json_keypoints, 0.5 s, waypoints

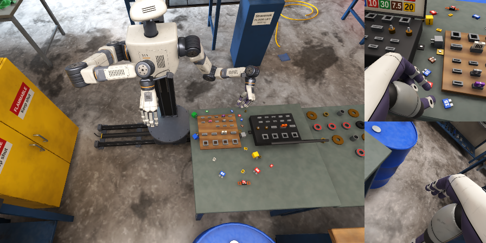R 520 19 1220, 0 0 -100, 100 0 0, 96, tips 15 -12 123, 21 106 124, 4 106 125, -13 107 122, -28 104 102. L 308 523 938, 25 -56 -79, -90 -44 3, 2, tips 15 -34 124, 16 -59 126, 6 -44 75, -10 -40 66, -21 -39 60. Base. Camera 1036 154 2019, -50 -1 -86, 5 100 -4
{"right": {"points": [520.5, 18.5, 1340.2, 462.4, 18.7, 1220.2, 578.4, 18.6, 1220.1], "thumb": [15.0, -12.0, 123.1], "index": [21.1, 105.6, 124.2], "middle": [3.9, 106.3, 125.3], "ring": [-12.5, 106.7, 121.6], "little": [-28.1, 104.4, 102.2]}, "left": {"points": [278.3, 589.6, 1032.7, 298.2, 517.7, 938.0, 318.3, 527.5, 937.4], "thumb": [14.9, -34.1, 124.1], "index": [15.9, -59.2, 125.5], "middle": [6.3, -43.9, 74.6], "ring": [-9.8, -40.1, 66.1], "little": [-21.5, -39.1, 59.9]}, "base": [0.0, 0.0, 0.000]}

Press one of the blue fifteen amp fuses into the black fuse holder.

{"right": {"points": [520.5, 18.9, 1339.8, 462.5, 19.0, 1219.8, 578.5, 18.9, 1219.8]}, "left": {"points": [269.6, 583.4, 1018.6, 290.6, 507.8, 927.2, 311.0, 516.7, 927.2], "thumb": [15.6, -34.4, 124.2], "index": [15.8, -59.5, 125.6], "middle": [6.3, -43.7, 75.0], "ring": [-10.7, -40.2, 66.2], "little": [-21.1, -38.4, 59.9]}, "base": [-0.1, 0.1, 0.000]}
